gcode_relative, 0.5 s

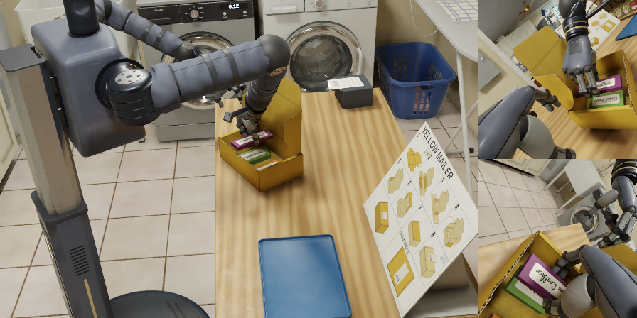R 507 42 88, 20 0 -98, 1 100 0, 40, tips 15 17 124, 24 72 125, 6 72 125, -10 43 56, -22 42 51. L 526 190 144, 19 -31 -93, -51 78 -36, 73, tips 15 -3 124, 24 -90 126, 6 -91 125, -10 -40 66, -21 -39 60. Base. Camera -311 -1394 1084, 40 74 -55, 86 -51 -7

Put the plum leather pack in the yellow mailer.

T1 G91 G1 X0.6 Y-0.5 Z-46.9 A0.0 B0.0 C0.0 S25.3
T2 G91 G1 X0.0 Y0.0 Z0.0 A0.0 B0.0 C0.0 S72.6
